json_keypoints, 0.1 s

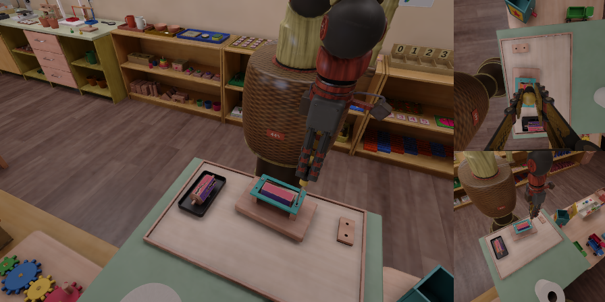R 423 144 932, -1 -1 -100, 100 2 -1, 24. Camera 853 170 1312, -67 -36 -65, -47 88 0
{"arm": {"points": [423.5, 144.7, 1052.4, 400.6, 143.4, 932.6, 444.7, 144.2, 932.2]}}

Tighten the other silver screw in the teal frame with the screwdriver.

{"arm": {"points": [422.9, 144.1, 1053.3, 404.4, 142.7, 933.5, 439.6, 143.3, 933.2]}}
